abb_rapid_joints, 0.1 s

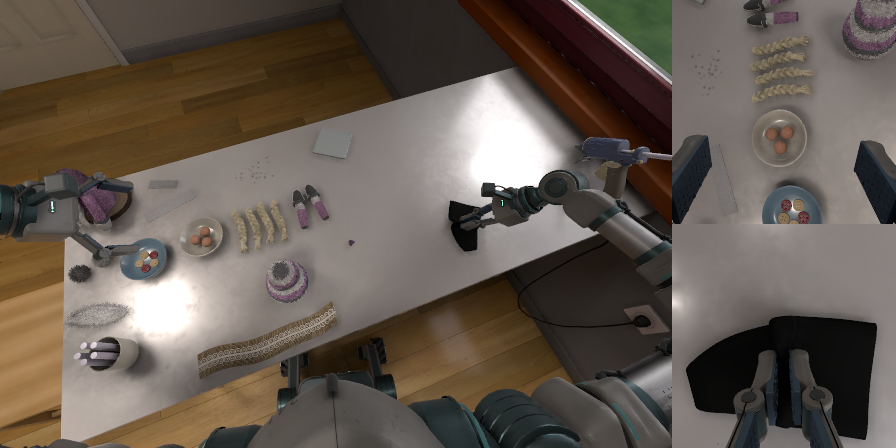R joints 127 81 -124 102 120 -64 113, 476 -382 22, 12 50 -86, 97 -23 0, 7. L joints 100 79 -54 113 -61 87 -47, 449 307 260, 26 -55 -80, -96 -11 -24, 96. Torso joints 181. Base. Camera 188 -5 706, 43 -5 -90, -12 -99 0
T_ROB_R: MoveAbsJ [126.5,81.1,-123.8,102.0,119.9,-63.8,113.5], vmax, fine, tool0;
T_ROB_R: g_MoveTo 7.2;
T_ROB_L: MoveAbsJ [100.1,78.7,-53.8,112.7,-60.6,86.6,-46.7], vmax, fine, tool0;
T_ROB_L: g_MoveTo 96.0;
Set_torso [180.9];
Set_base [0.0,0.0,0.0];

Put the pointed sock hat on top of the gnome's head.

T_ROB_R: MoveAbsJ [126.4,81.1,-123.9,102.1,119.6,-64.0,113.8], vmax, fine, tool0;
T_ROB_R: g_MoveTo 4.6;
T_ROB_L: MoveAbsJ [100.2,78.6,-53.7,112.7,-60.6,86.8,-46.6], vmax, fine, tool0;
Set_base [0.0,0.1,0.0];
